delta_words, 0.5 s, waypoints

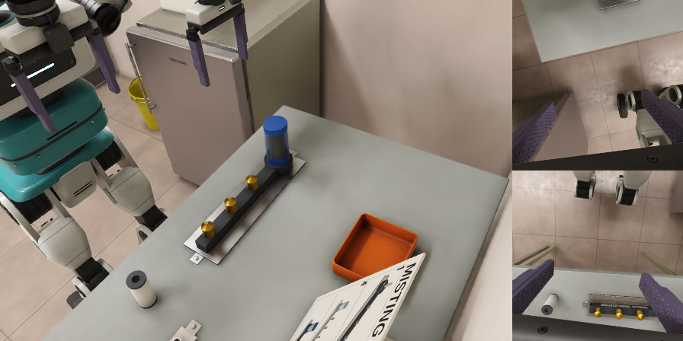R -363 416 629, 0 100 0, 64 0 77, 128. L -133 526 904, 0 100 0, -64 0 -77, 128. Base. Camera 695, -7 70 71, 99 10 0

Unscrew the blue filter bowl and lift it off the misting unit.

B524500505
